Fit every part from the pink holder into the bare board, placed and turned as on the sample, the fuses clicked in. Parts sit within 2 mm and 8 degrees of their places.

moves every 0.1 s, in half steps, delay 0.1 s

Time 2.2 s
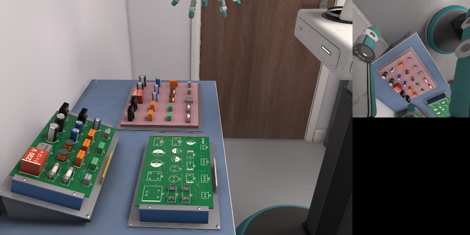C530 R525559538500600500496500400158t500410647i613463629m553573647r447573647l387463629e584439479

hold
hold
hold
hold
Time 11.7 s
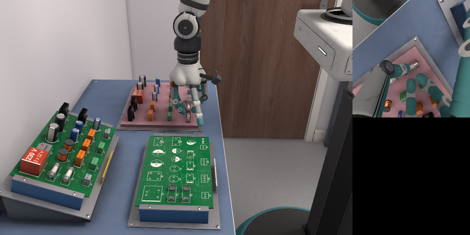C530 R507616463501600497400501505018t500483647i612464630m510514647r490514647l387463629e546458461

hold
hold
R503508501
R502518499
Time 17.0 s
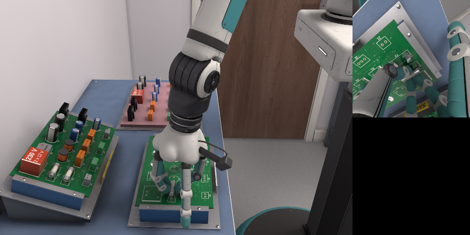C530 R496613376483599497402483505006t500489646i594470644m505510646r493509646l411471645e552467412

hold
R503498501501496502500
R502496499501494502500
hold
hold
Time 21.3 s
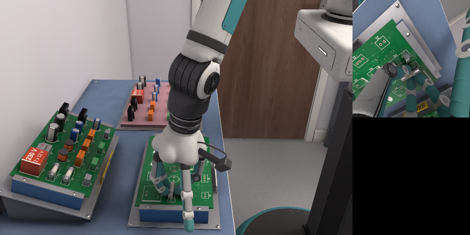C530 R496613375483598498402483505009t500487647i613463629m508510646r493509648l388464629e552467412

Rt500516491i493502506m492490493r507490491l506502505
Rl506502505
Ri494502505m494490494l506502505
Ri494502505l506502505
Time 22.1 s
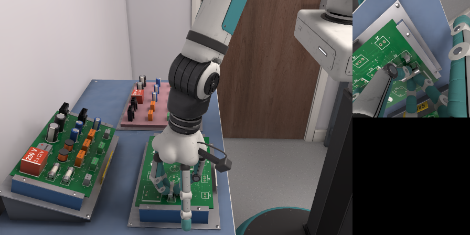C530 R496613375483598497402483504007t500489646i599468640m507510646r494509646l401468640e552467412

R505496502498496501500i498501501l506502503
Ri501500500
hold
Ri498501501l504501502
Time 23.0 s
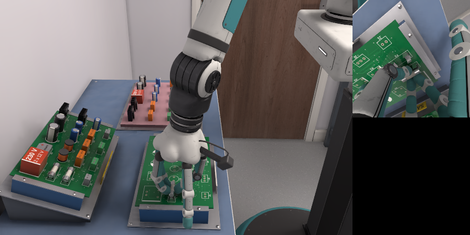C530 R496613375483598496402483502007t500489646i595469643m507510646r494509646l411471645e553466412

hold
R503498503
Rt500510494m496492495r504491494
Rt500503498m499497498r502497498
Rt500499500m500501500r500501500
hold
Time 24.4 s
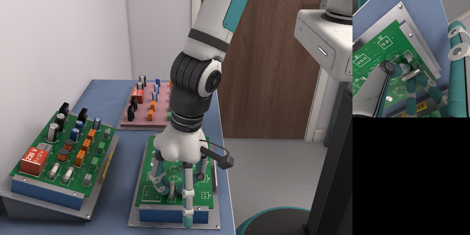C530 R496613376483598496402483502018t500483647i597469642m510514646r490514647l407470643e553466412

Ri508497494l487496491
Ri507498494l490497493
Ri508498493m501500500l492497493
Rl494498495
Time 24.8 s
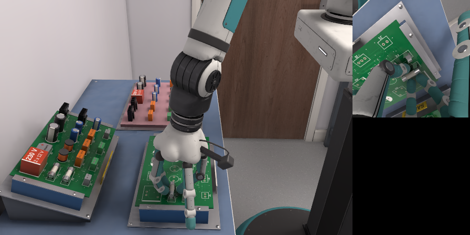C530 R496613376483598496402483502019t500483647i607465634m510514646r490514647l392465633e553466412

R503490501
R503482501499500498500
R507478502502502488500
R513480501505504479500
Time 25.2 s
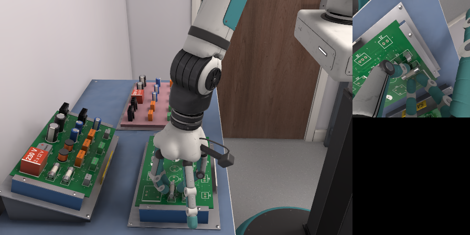C530 R497611376484599496401484502019t500483647i612464629m511514646r490514647l387464629e553465413

R514486499504504477500
R513496499503502481500
R507504502502502488500
R503508503
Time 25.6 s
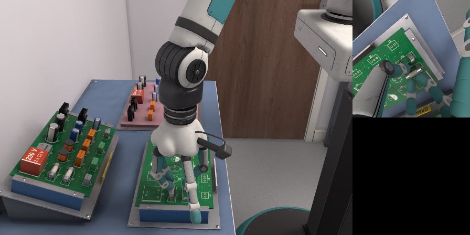C530 R499609375499600500400499504019t500483647i612464629m511514646r490514647l387464629e551467413

R501510504
R499510503
R501512502
R503514503m500501501
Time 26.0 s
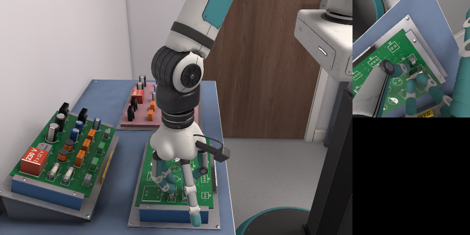C530 R499611375500600500400500505017t500483647i612464629m511513646r490512646l387464629e550468413

Rr500503501
Rm500503502
Rm501504503r499504502
Rm501505503
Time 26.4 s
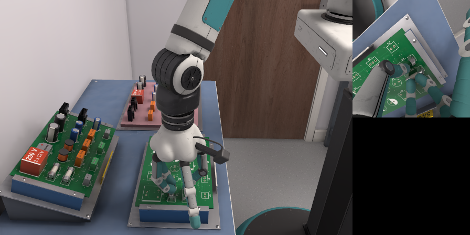C530 R499612375499600500400499505015t500483647i612464629m509511645r491512645l387464629e550469413

Rm502505503r498505503
R503496503m503506503
R503484503
R503480501m503505503r498503502
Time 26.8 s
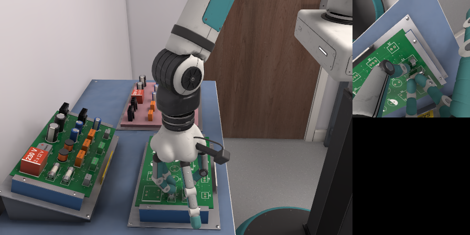C530 R499611375500600500400500505020t500483647i612464629m510515647r490516647l387464629e551468413

R503482503m500499500r500499500
R501490502500498506500m499497499r500498499
R494496502497498514500m499497498
R493504503495496519500
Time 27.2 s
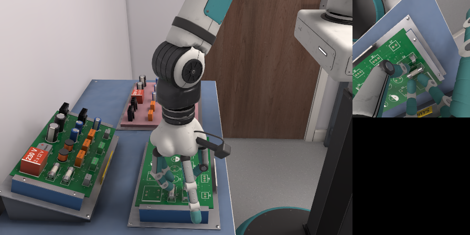C530 R499609375497600500400497504021t500483647i612464629m511516648r489516647l387464629e552466413

R489510504494496524500
R493516503497496519500
R498518501
R500512500
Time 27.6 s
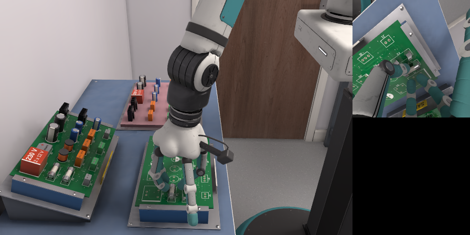C530 R497611376484599496401484502019t500483647i612464629m510515647r489515647l387464629e553465413

R503504501
hold
hold
R499498498501504502500
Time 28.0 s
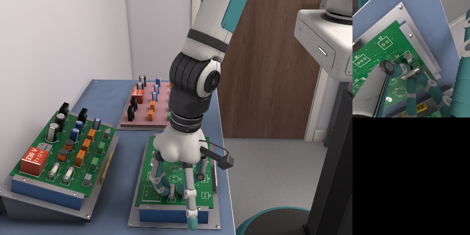C530 R496613375483599496401483502019t500483647i612464629m510515647r489515647l387464629e552466412

R499498496503506501500t500502500m499499500r501498500
R499498498t500505500m497496500r503495500
R500498500500502500500t500505500
Rt500505500m497496500r504495500
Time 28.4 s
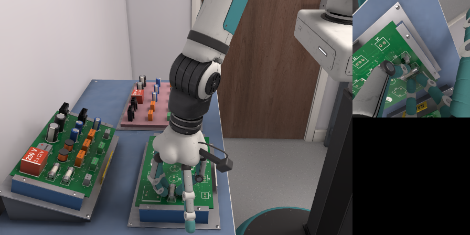C530 R496613375483598498402483504014t500486647i612464629m509513647r491512647l387464629e552467411

Rt500505500m497495500r504495500
Rt500500499m497495500r504495500
Rt500499499m500499499r505494501
Rt500505497m498497497r505494499
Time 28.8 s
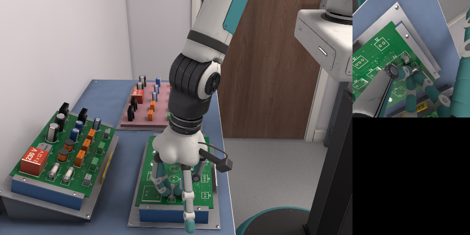C530 R496613375483598498402483504007t500488647i612464629m507509648r493508648l387464629e552467412

Rt500509497i497501503m496495496r504495495l503501503
Rt500508497i495501504r504496494l505501504
Ri494502505l505501504
Ri495501504
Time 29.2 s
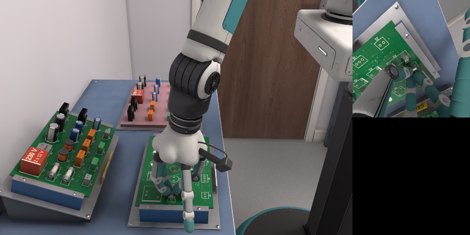C530 R496613375483598498402483504002t500491646i609465632m507508646r494506647l391465632e553467412

Ri496501503l504501503
hold
R503500503498494501500i498501502l503501503
R503498503496488501500
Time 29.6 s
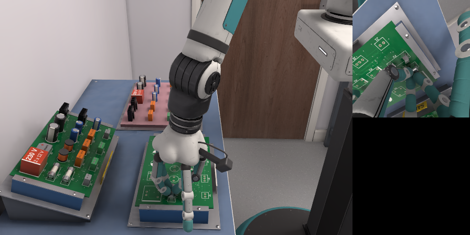C530 R496613375483598497402483503002t500492646i605466636m507509647r494506647l395466636e553467412

R503496503496484500500
R503496503496484500500i499500501l498500498
R503496503496484500500t500504498m496494496r504496496
R503496503496484500500t500505497r505496496l498500499
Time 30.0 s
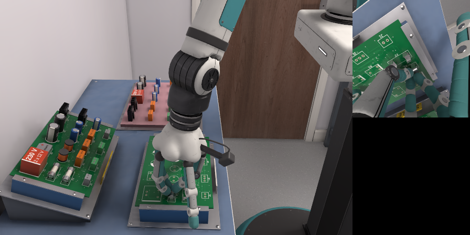C530 R496613375483598492402483492002t500493645i604466637m506510647r494505646l396466637e552466413

R505496502494484500500t500506497m495492495r505495496l498499499
R505494502494484500500r506495496l499499499
R503494503t500507496m495490494r506494495
Ri499500501l501500501
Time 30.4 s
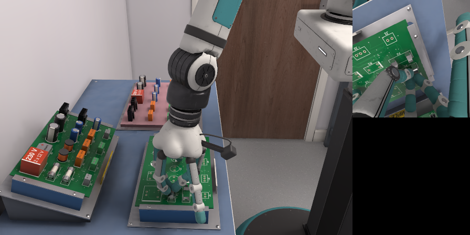C530 R496612375484598487403482483000t500495644i604466637m506509647r494505646l396466637e552465415

Rt500504498m496495497r505496497
Rt500497502i509497492m499500501r501502501l490497491
Rt500501502m497497501
Rm496496502
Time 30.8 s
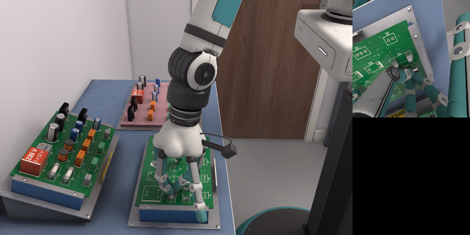C530 R496612375484598487403482483001t500493646i608465634m506507647r493506647l391464632e552465415

Rt500501500m495495501r504498499
Rt500506496i501500499m495494495r507493496l503501503
Rt500504497i498501502m496497495r506494498l506502505
R503498501t500504498i497501503
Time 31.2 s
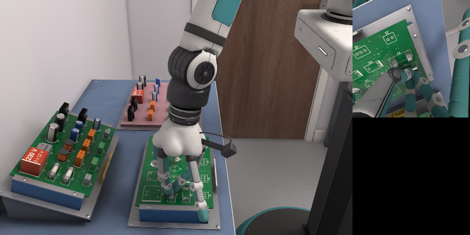C530 R496612375484598487403482483000t500494646i609464633m506506649r493505648l390464632e552465415

Ri498501502m496496496l505502504
Rl505502504
hold
Ri499500501
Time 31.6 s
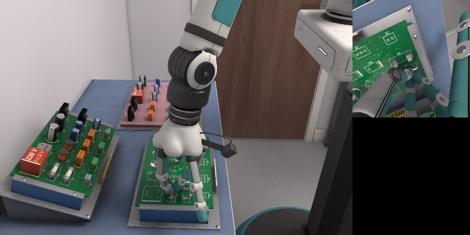C530 R496612375485598487403482483000t500494647i607465634m506506648r494505649l396466637e552465415

R501496502t500503498m496497497r505497498
R503490503501504497500t500499499i501500499m498500498r502501498l497499498
R505484502506510493500t500492500i504499496m502505499r498506499l492497494
R510488503510518487500t500489500i505499495m504508499r496510499l490497492
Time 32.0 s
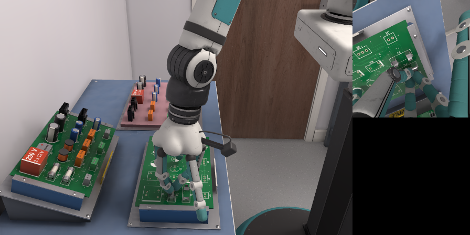C530 R497610375487598489402485486002t500492646i607465634m507507647r493506648l394466635e553464415

R512494502512524482500i505498495r496509499
R512498504512526480500
R510500503509522484500
R506504504505512491500
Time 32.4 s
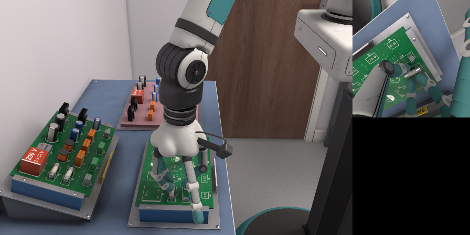C530 R499610375498600499400498503019t500483647i612463629m510514647r490514647l387464629e551467413

R503506503
R501506502
R501508502500500500500
R501508502
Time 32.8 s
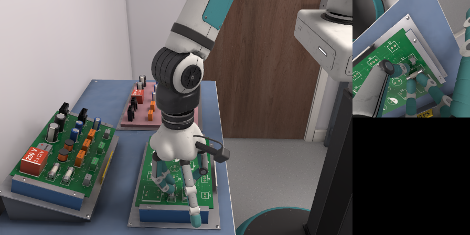C530 R499612375499600500400499504019t500482647i612463629m510514646r489514647l387464629e550468413

R503508503
R503512503
R503514503m500502501r501501501
R505514502
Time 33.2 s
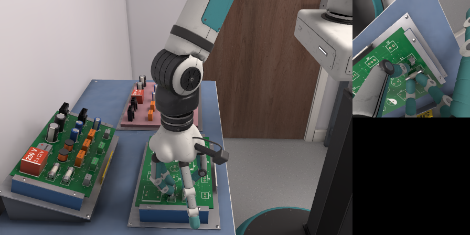C530 R498612375499600500400499504017t500482647i612463629m510512645r489512645l387464629e550469412

Rm500504502r501503502
hold
Rm501505503r500505503
R507506506m502505503r499506503
R507484508m502506504r498506504
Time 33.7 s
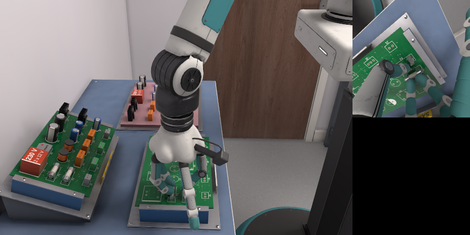C530 R499612375499600500400499504015t500482647i612463629m509512645r492512645l387464629e550469412

R506464521r497506503
R507454555m501501501r498501501
R510462591m500498499r500498499
R510484608m499497498
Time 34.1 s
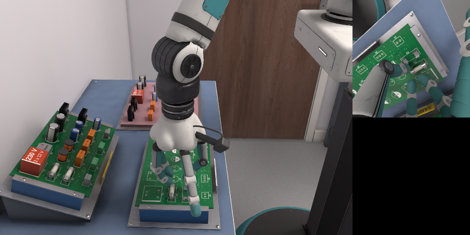C530 R500605383499600500400499504023t500482647i612463629m511517648r489517648l387464629e553461420

R511502610
R512512611
R510512612
R512514613
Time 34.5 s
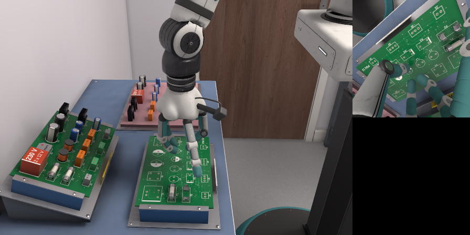C530 R501606407500600499400500504020t500482647i612463629m510515647r490515647l387464629e551457431

R512512613
R512512611
R512514611
R512514613
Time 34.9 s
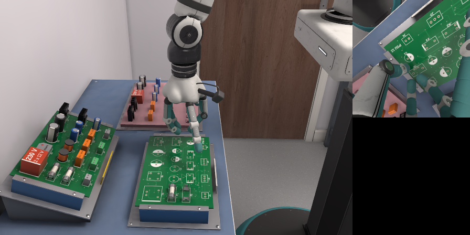C530 R503609428500600499400500504020t500482647i612463629m510515647r490515647l387464629e550456440

R510514614
R512514611
R512514611
R511512610
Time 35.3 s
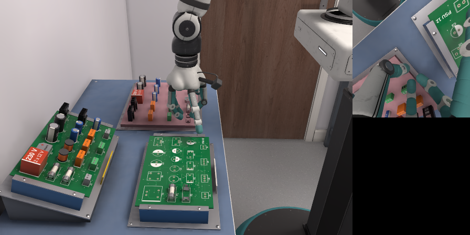C530 R505613456500600499400500504020t500482647i612463629m510515647r490515647l387464629e547457458

R511512603
R508514585
R505512562
R504504531
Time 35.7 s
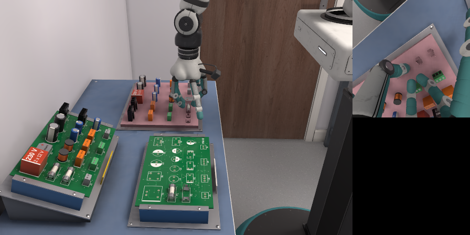C530 R507616476500600499400500504020t500482647i612463629m510515647r490515647l387464629e546460469

R503500507
hold
hold
hold
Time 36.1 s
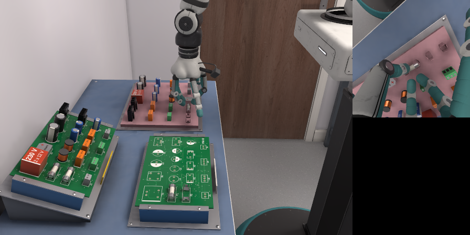C530 R507616478500600500400500504020t500482647i612463629m510515647r490515647l387464629e546460470

hold
hold
R500498500
hold
hold
